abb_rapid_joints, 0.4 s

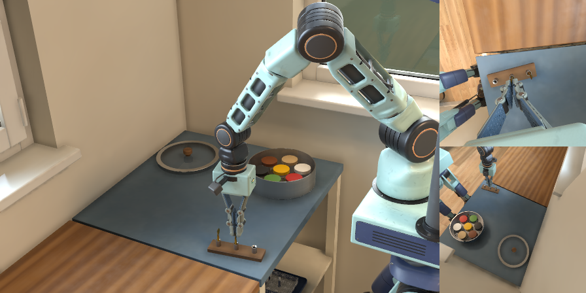R joints -55 37 -36 121 39 34 69, 404 170 73, 0 0 -100, 98 20 0, 3. Torso joints 381. Base. Camera -254 1245 990, 48 -74 -47, -85 -52 -5
MoveAbsJ [-54.5,36.6,-35.7,120.9,38.7,34.0,69.4], vmax, fine, tool0;
g_MoveTo 2.8;
Set_torso [380.8];
Set_base [0.0,0.0,0.0];

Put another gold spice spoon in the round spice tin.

MoveAbsJ [-55.4,35.6,-36.8,120.9,37.5,35.1,70.4], vmax, fine, tool0;
g_MoveTo 0.0;
